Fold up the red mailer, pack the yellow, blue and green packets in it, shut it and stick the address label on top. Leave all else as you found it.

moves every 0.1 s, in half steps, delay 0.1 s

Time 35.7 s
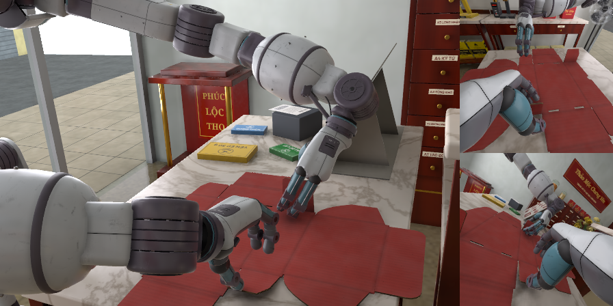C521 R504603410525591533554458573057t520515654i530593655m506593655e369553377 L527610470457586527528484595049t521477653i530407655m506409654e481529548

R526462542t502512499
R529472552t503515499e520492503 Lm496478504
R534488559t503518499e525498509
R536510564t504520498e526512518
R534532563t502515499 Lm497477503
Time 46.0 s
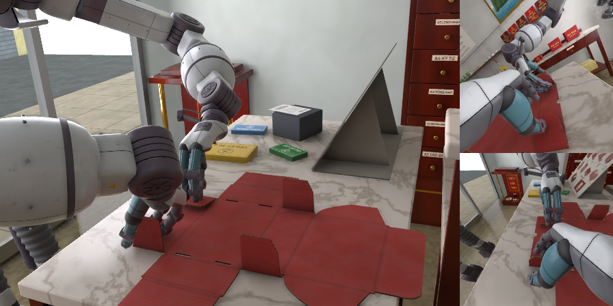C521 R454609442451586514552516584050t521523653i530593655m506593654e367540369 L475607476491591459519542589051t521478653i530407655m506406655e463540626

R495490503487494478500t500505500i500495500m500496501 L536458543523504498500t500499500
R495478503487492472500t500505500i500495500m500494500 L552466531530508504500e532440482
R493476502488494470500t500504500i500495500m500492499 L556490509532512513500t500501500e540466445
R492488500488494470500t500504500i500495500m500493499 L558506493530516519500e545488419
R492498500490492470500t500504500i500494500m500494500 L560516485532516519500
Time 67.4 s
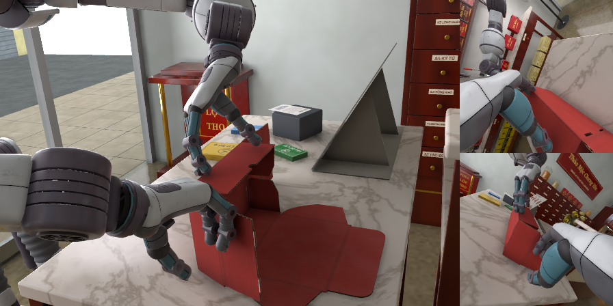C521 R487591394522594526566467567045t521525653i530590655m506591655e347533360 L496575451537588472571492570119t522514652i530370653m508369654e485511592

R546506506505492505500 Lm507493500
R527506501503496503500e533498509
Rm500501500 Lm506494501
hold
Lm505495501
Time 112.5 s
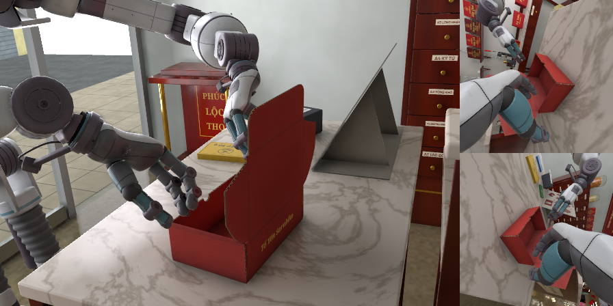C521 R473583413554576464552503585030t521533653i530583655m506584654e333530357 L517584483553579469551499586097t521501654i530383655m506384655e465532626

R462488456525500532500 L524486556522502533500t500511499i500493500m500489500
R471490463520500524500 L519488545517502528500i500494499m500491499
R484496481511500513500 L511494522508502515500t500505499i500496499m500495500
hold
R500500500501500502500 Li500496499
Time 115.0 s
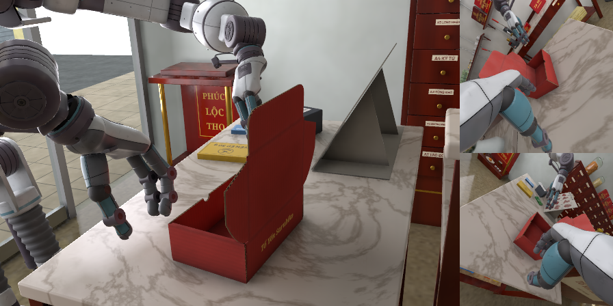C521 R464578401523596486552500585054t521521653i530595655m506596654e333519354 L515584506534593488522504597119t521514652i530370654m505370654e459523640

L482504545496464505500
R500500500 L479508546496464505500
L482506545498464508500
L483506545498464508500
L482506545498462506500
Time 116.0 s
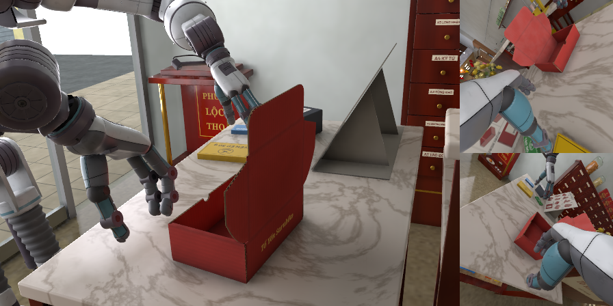C521 R464578401522597487552500586059t521518653i530598655m506598654e333519354 L504587531524597504453508588119t521514652i530370654m506370654e442516659

L483506545498464506500
L483506547498464508500
L482504545498464508500
L483506545498462506500
L482508545498464506500
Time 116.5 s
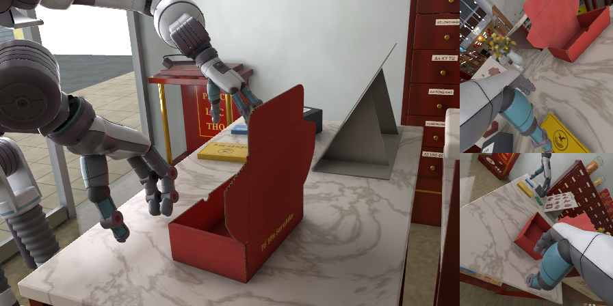C521 R464578401522597487552500586059t521518653i530598655m506598654e333519354 L499588544515599508425506566119t521514652i530370654m505370654e436511665

L483514547500464508500
L483524545500466508500
L489550534499474504500
L492570523499482502500
L495552511
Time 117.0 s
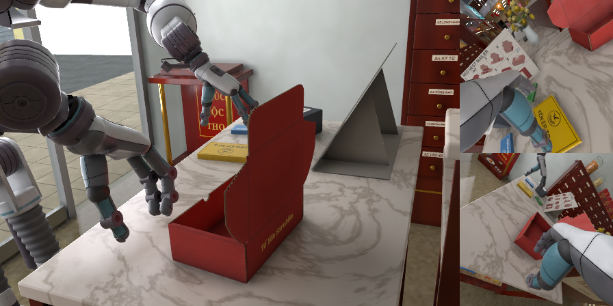C521 R464578401522597487552500586059t521518653i530598655m506598654e333519354 L494595556506599509408502539119t521514652i530370654m505370654e432509668

hold
hold
hold
hold
hold
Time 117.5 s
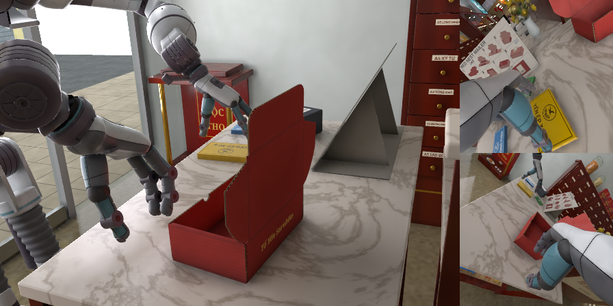C521 R464578401522597487552500585059t521518653i530598655m506598654e333519354 L493601557505599509407502536119t521514652i530370654m506370654e432511668

hold
R500498500 L501498498
R500498500
hold
hold
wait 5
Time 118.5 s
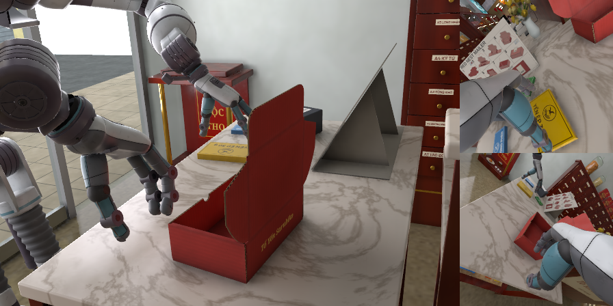C521 R464578401522597487552500585059t521518653i530598655m506598654e333519354 L493601557505599509407502536119t521514652i530370654m506370654e432511668

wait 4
Lt500502500i500497499m500499500
Lt501510496i500487494m500492496
Lt500520489i500479487m500484490
Lt501525482i500476481m500475481
Lt499520483i500482484m500482485
Lt499512489i500489489m500485487
Lt500505494i500495494
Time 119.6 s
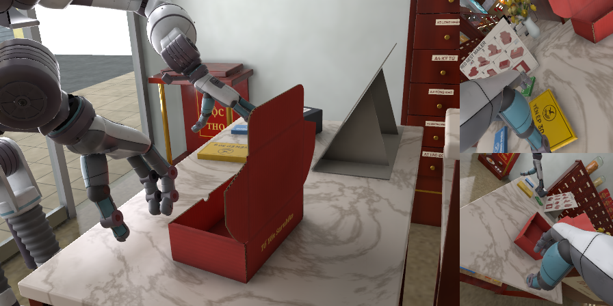C521 R464578401522597487552500585059t521518653i530598655m506598654e333519354 L493601557505599509407502536119t522540636i530346636m505347638e432511668

hold
L500502500t500500499i500502502m500501501
L498526501t500495503i500506506m500506505
L495560505499502502500t500493507i500510509m500509508
L496570505t500490510i500511510m500511510e506522491
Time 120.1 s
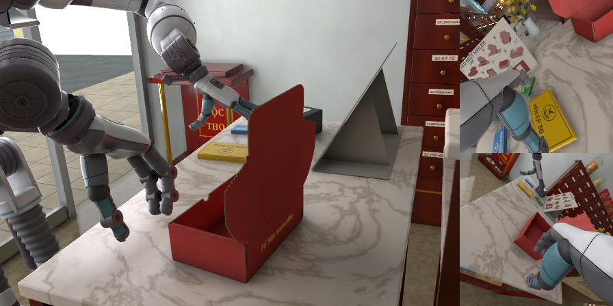C521 R464577401522597487552500585059t521518653i530598655m506598654e333519354 L493603557505599509407502536119t521543631i530343634m505342634e432512667

L499556502t500488509i500511509m500511509
L502532501t500488508i500512509m500511509
Li500512508m500511508
Lt500497503i500501500m500511507
Lt500504498i500503500m500499498
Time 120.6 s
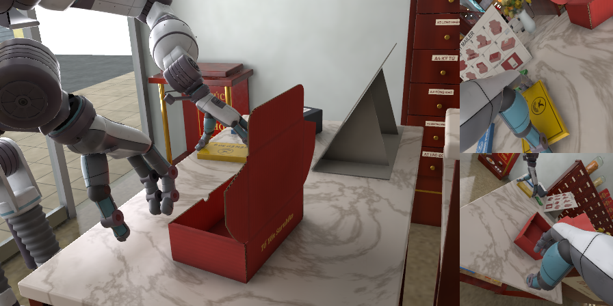C521 R464577401522597487552500585059t521518653i530598655m506598654e333519354 L493615558505599509407501537119t522529643i530358647m505359649e433517666

Lt500503497i500504500m500498496
L500502500t500500498
Lt500495502i500507504m500503501
Lt501495503i500507504
Lt499497502i500511505m500505503
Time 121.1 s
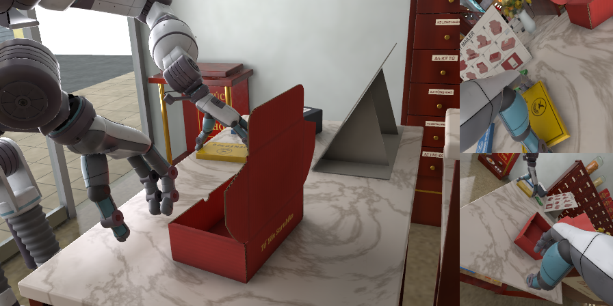C521 R464578401522597487552500585059t521518653i530598655m506598654e333519354 L492615558505599509407501537119t522528643i530360647m505359647e433517666

Lt499495502i500513505m500506503
Lt499495502i500513505
hold
Li500511504
L500480500
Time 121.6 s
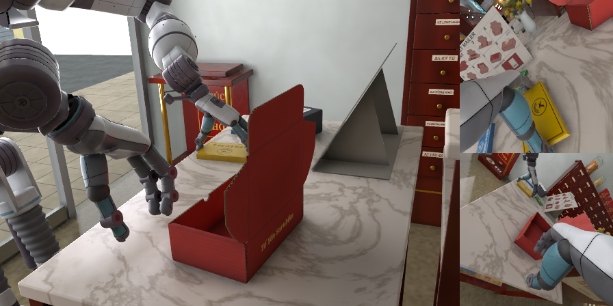C521 R464578401522597487552500585059t521518653i530598655m506598654e333519354 L492615558505599509407502537119t522526645i530361649m505362650e433517666

L500448500
L502422494500502500500t498496501i500512504m501504501
L503416488500506500500
L505428468502516501500
L511438445502526501500
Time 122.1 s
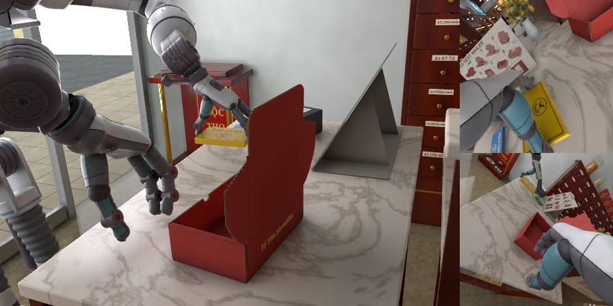C521 R464577401522597487552500585059t521518653i530598655m506598654e333519354 L493601557506599509408502539119t522526645i531362649m506362650e432510668

L515454431499532502500
L516466428499534502500
L514472427500536500500e536520468
L512470427498536499500
L510470426498536501500
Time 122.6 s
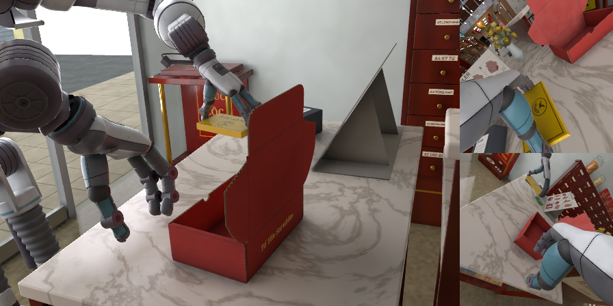C521 R464578401522597487552500585059t521518653i530598655m506598654e333519354 L496588539508599508423501564119t522526645i531362649m506362650e440515662

L507474427499536502500
L505470429498536499500
L499470427498536499500
L491480425499536502500
L493492421499536502500
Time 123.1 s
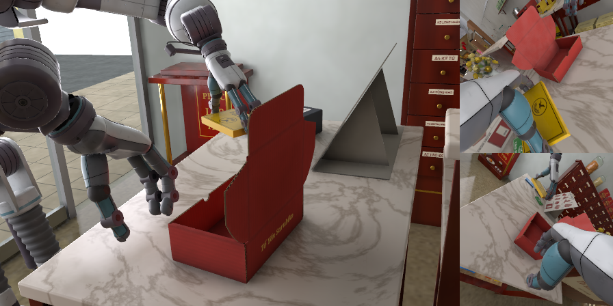C521 R464578401522597487552500585059t521518653i530598655m506598654e333519354 L498580519510599504450501587119t522526645i531362649m506362650e451521650

L494498417498536499500e544522437
L496502416498536499500e545520434
L498504417499536502500e543522427
L499504415499534502500t498497500i499512504e542522422
L499504415498534499500
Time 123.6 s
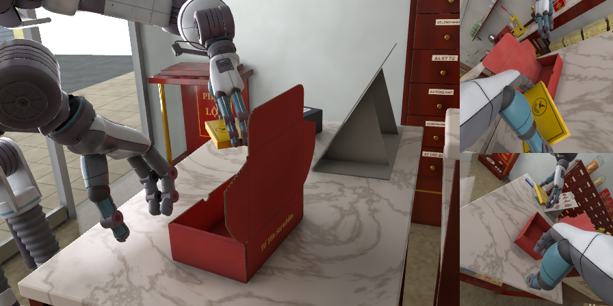C521 R464578401522597487552500585059t521518653i530598655m506598654e333519354 L497580496510600501483501599119t522526645i531362649m506362650e463527632

L499508415498536499500
L501504413498536499500
L500504415500536500500
L499508415500536500500
L499506413498534499500
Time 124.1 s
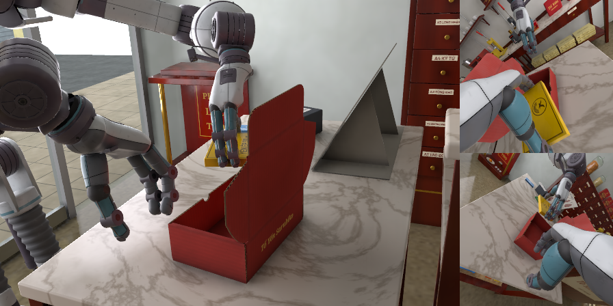C521 R464577401522597487552500585059t521518653i530598655m506598654e333519354 L497581472510599497517501598119t521525645i531362649m506362650e474533609

L499508415500534500500t499499500m499505501
L500510417500536500500e518504397
L501526430500530500500e510508411
L499548450500520500500e499520435
L499546475500510500500
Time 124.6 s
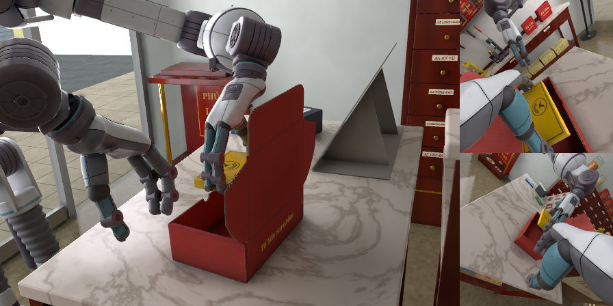C521 R464577401522597487552500585059t521518653i530598655m506598654e333519354 L498585450508599494548502588119t522526644i530362649m506362650e479536582

L500518492
hold
hold
hold
hold
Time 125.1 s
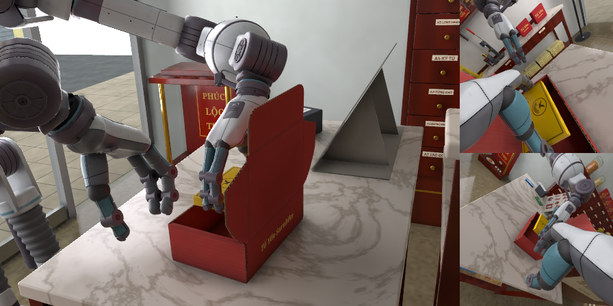C521 R464577401522597487552500585059t521518653i530598655m506598654e333519354 L498591446507600493552502585119t522526644i530362649m506362650e479538577

Li499513504m501504501
L502500501
hold
hold
hold
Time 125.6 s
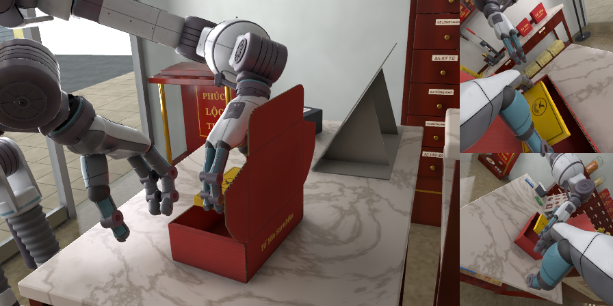C521 R464577401522597487552500585059t521518653i530598655m506598654e333519354 L498591446508599493552502586119t522526644i530362649m506362650e479538577

L497540497500502500500
L495580495
L495596496
L501582498499500498500e485530496
L500560500
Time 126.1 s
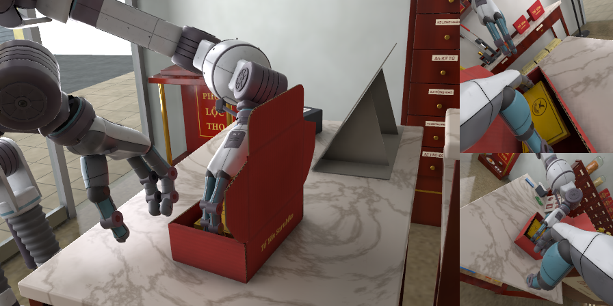C521 R464578401522597487552500585059t521518653i530598655m506598654e333519354 L497607445507600493553502585119t522526644i530362649m506362650e476545576

L498538501
L498518501
hold
hold
L500502500
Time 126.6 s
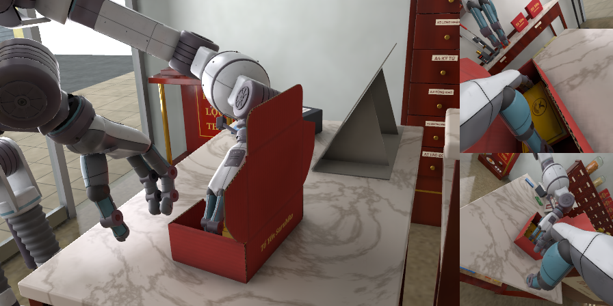C521 R464577401522597487552500585059t521518653i530598655m506598654e333519354 L497614445508599493553502585119t522526644i530362649m506362650e474548575

Lt498498501i500513505m500503501
hold
Lt498499501i500507503m500502501
Lt498499500i500500499m500500499
Lt502500499
Lt504501499i500500499m500499499
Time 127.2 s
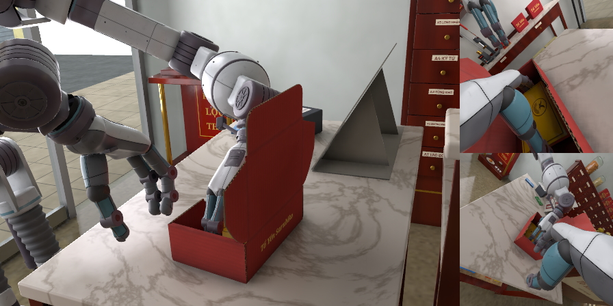C521 R464578401522597487552500585059t521518653i530598655m506598654e333519354 L497614445508599492553502585119t521527645i530361649m506362650e474549575

Lt503502499i499500500
L500500500t497501499m500499499
Lt499504497i500496497m500495496
Lt498505496i500493494m500492493
Li500493494m500494496
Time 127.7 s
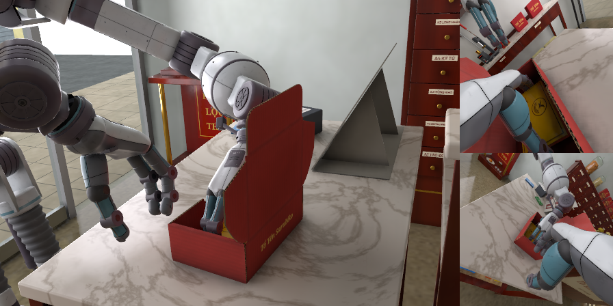C521 R464578401522597487552500585059t521518653i530598655m506598654e333519354 L497614445508599493553502585119t522531642i530358646m506358646e474548575

Lt500501499i500497497
Lt502499501i500500501
Lt503498501i500501501
hold
hold
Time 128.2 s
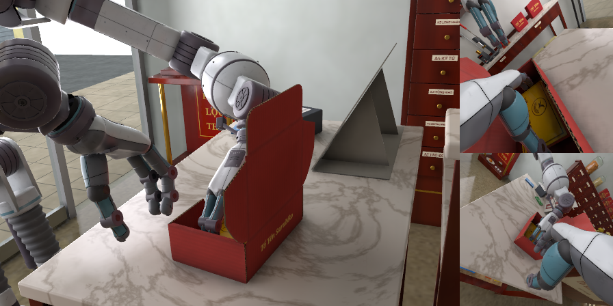C521 R464577401522597487552500585059t521518653i530598655m506598654e333519354 L497614445508599493553502585119t521531641i530353643m506353643e474548575

L500488500
L500468500
L500446500
L500432500
L500426500e517466505
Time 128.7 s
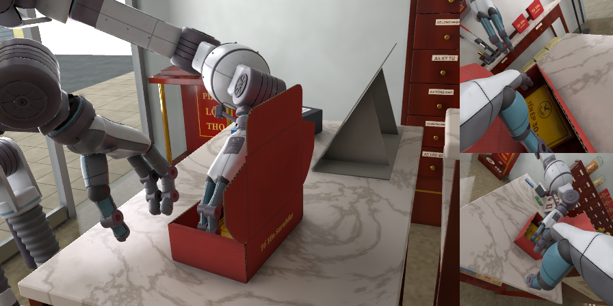C521 R464577401522597487552500585059t521518653i530598655m506598654e333519354 L497603446508599493553502585119t522531642i530354643m506353644e476544576

L501424498e518462503
L500442500
L502472501
L500496500
hold
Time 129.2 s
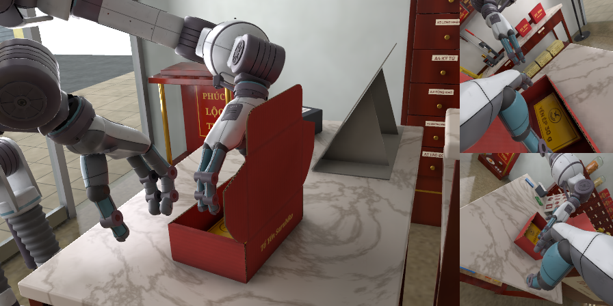C521 R464578401522597487552500585059t521518653i530598655m506598654e333519354 L497592446508599493553502585119t522531642i530354643m506353644e478539577

hold
hold
hold
L499500502
hold
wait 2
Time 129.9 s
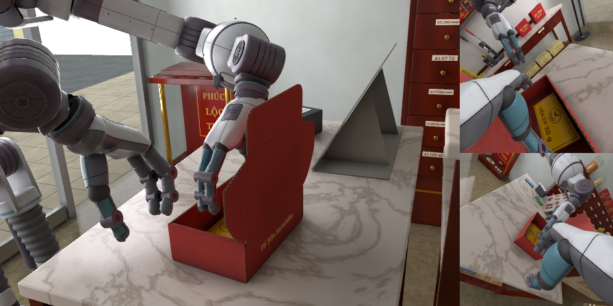C521 R464577401522597487552500585059t521518653i530598655m506598654e333519354 L497591446508599493553502585119t522531642i530354643m506353644e478539577

L503486542500496500500t500497503i500503503m500503503
L508472583500494500500t500493505i500507505m500507505
L511468605498492501500t500490507i500510507m500510507
L510474606499492502500t500490505i500511507m500511507e489480601
L511482605501494502500t500494503i500511506m500511506e485476600
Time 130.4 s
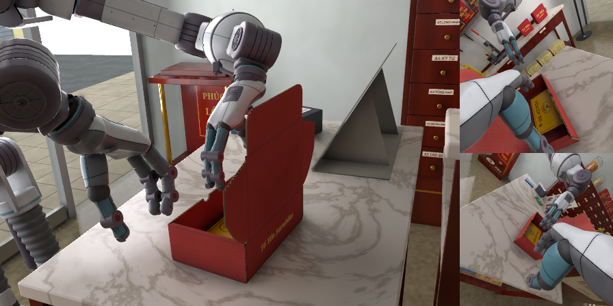C521 R464577401522597487552500586059t521518653i530598655m506598654e333519354 L498586463509599493548502588119t521523647i530361648m506361649e477537592

L510486600499494502500i500511505m500511504e478478596
L507490602500494500500t500496502i500511503m500511502
L508494606502496501500t500493503i500510501m500511500
L508500606501496502500t500491504i500509501m500511500
L508504606499496502500t500490503i500508500m500511500
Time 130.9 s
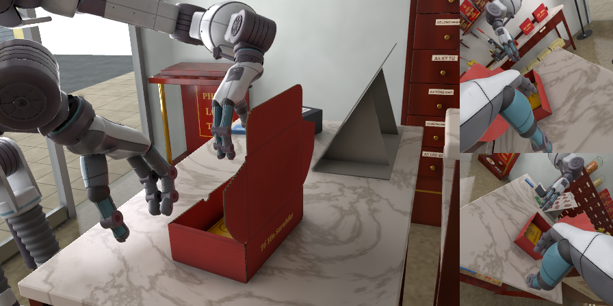C521 R464578401522597487552500585059t521518653i530598655m506598654e333519354 L500583491509599493544502590116t521514651i530379654m506378654e470531619

L507506603499496502500t500491501m500506500e460474585
L507508603502496501500t500492500i500504500m500505500e459470580
L509508602502496501500t500492500i500504500e457470573
L511506603501496502500t500495500
L511506605499496502500t500494500
